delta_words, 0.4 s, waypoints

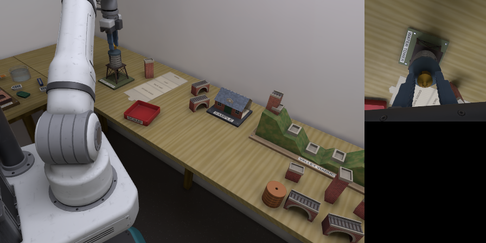R -278 452 1076, 0 100 0, 24 0 97, 32. Base. Camera 1430, 4 63 78, 100 -6 0

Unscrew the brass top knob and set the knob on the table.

R right 0 cw 52 tipright 1 B500500500
